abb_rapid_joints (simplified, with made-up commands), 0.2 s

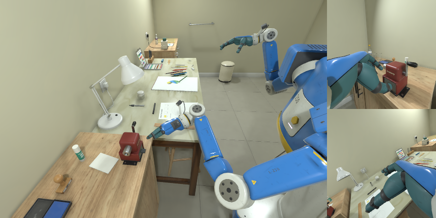R joints 0 45 62 129 -95 88 -116, 405 -423 345, 53 74 -42, 83 -56 4, 96, tips 15 -12 123, 21 106 124, 4 106 125. L joints 39 25 -44 101 -32 -110 122, 649 185 111, 75 20 -63, -9 -91 -40, 32, tips 15 -14 124, 15 -79 125, 6 -44 74. Torso joints 565. Base. Camera 397 600 598, 34 -74 -58, -92 -39 -5
T_ROB_R: MoveAbsJ [0.1,45.1,61.9,128.7,-94.9,87.8,-115.8], v10, fine, tool0;
T_ROB_R: g_MoveTo 96.0;
T_ROB_R: Set_thumb [15.0,-12.0,123.1];
T_ROB_R: Set_index [21.2,105.6,124.3];
T_ROB_R: Set_middle [4.0,106.3,125.3];
T_ROB_L: MoveAbsJ [39.3,25.3,-44.4,100.6,-31.8,-109.5,121.8], v10, fine, tool0;
T_ROB_L: g_MoveTo 32.3;
T_ROB_L: Set_thumb [15.2,-14.0,124.2];
T_ROB_L: Set_index [15.4,-78.8,125.1];
T_ROB_L: Set_middle [6.3,-43.8,73.8];
Set_torso [565.3];
Set_base [0.0,0.0,0.0];

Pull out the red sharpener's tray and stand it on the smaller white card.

T_ROB_R: MoveAbsJ [0.0,45.0,61.8,128.7,-94.9,87.8,-115.9], v10, fine, tool0;
T_ROB_L: MoveAbsJ [34.8,18.6,-36.5,98.0,-37.6,-108.4,124.4], v200, fine, tool0;
T_ROB_L: g_MoveTo 32.7;
T_ROB_L: Set_thumb [15.2,-13.6,124.3];
T_ROB_L: Set_index [15.7,-78.3,125.1];
T_ROB_L: Set_middle [6.3,-43.9,73.1];
Set_base [0.0,-0.1,0.0];
